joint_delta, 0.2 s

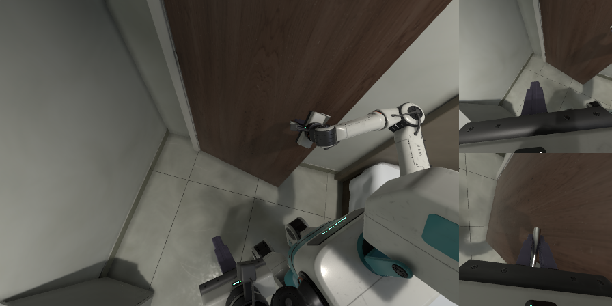R joints 98 38 -91 117 -122 101 34, 531 -205 1005, 58 -30 -76, 44 -66 61, 16. L joints 52 117 14 131 -51 91 31, 277 322 1222, 62 -2 -78, -15 -98 -10, 0. Torso joints 332. Camera 265 311 1779, 34 -22 -91, -50 -87 2

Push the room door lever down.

R495507505534479491531528 L500501501500501500500500
